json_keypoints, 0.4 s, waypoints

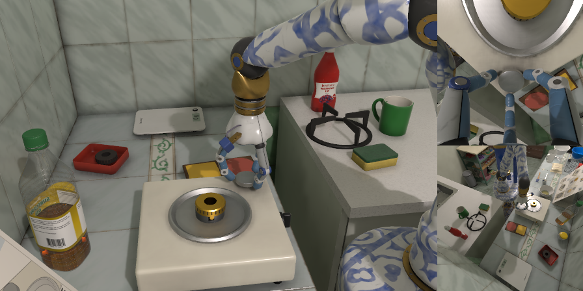R 410 196 82, 0 0 -100, 100 -9 0, 53, tips 0 -34 147, 30 17 147, -30 17 147. Camera -135 630 552, 72 -48 -50, -56 -83 -1
{"arm": {"points": [410.0, 195.8, 202.2, 373.3, 199.5, 82.3, 445.9, 192.9, 82.0], "thumb": [0.0, -34.1, 146.6], "index": [30.0, 17.3, 146.7], "middle": [-30.1, 17.0, 146.6]}}

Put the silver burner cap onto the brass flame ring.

{"arm": {"points": [409.4, 194.8, 199.6, 385.9, 198.5, 79.6, 433.1, 194.3, 79.6], "thumb": [0.0, -19.8, 142.8], "index": [12.8, 7.2, 141.5], "middle": [-13.4, 7.4, 141.3]}}
